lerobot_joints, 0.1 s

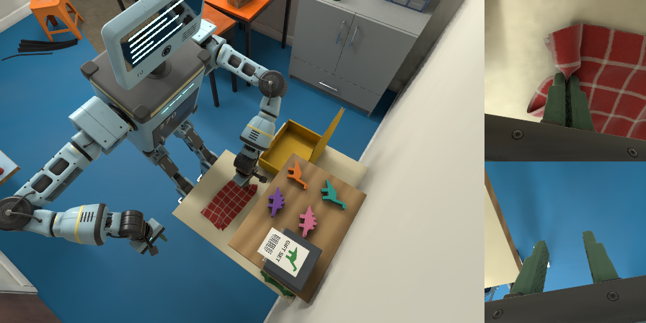R joints 77 93 -76 132 70 -66 -136, 342 -417 885, 18 0 -98, -1 -100 0, 40. L joints 110 6 -124 91 88 -56 -100, 430 12 774, -1 0 -100, -10 -99 0, 3. Torso joints 446. Base. Camera 742 -372 1936, -30 35 -89, 80 60 -3
{"right_j1.pos": 77.4, "right_j2.pos": 93.3, "right_j3.pos": -76.1, "right_j4.pos": 132.1, "right_j5.pos": 69.7, "right_j6.pos": -65.8, "right_j7.pos": -136.2, "right_grip.pos": 36, "left_j1.pos": 110.2, "left_j2.pos": 6.2, "left_j3.pos": -124.1, "left_j4.pos": 90.8, "left_j5.pos": 87.9, "left_j6.pos": -55.6, "left_j7.pos": -100.1, "left_grip.pos": 3, "t1.pos": 446.4, "forward.pos": 0.0, "left.pos": 0.0, "turn_left.pos": 0.0}

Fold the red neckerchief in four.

{"right_j1.pos": 77.4, "right_j2.pos": 93.3, "right_j3.pos": -76.1, "right_j4.pos": 132.0, "right_j5.pos": 69.7, "right_j6.pos": -65.8, "right_j7.pos": -136.2, "right_grip.pos": 36, "left_j1.pos": 109.9, "left_j2.pos": 5.7, "left_j3.pos": -123.9, "left_j4.pos": 90.2, "left_j5.pos": 88.0, "left_j6.pos": -55.8, "left_j7.pos": -100.2, "left_grip.pos": 5, "t1.pos": 446.3, "forward.pos": -0.1, "left.pos": 0.0, "turn_left.pos": 0.0}
